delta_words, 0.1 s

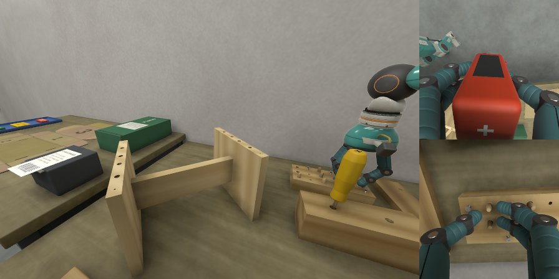R 375 243 322, 1 100 -1, -91 1 42, 18, tips 0 -18 146, 12 17 147, -12 17 147. L -527 -66 -33, -1 100 -2, -84 1 54, 35, tips 0 25 144, 12 -27 146, -12 -27 146. Base. Head 0 22. Camera 1068, 0 38 93, 100 0 0

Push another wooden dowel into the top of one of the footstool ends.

R down 9 tipaway 0 open 1t500500499i500500500m500500500 L up 1 close 15t500456474i500539483m500541480 B500500500
